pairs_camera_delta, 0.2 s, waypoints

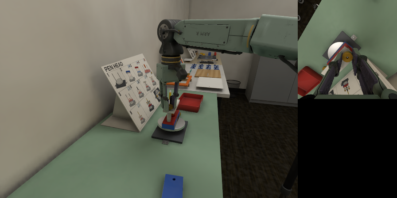R 75 18 599, 2 92 38, -93 15 -33, 25. Camera 1186, -2 -92 -38

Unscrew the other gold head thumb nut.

position x=+1 y=-1 z=+0 rotation rx=+0.4 ry=+17.3 rz=+7.2 grip=+6
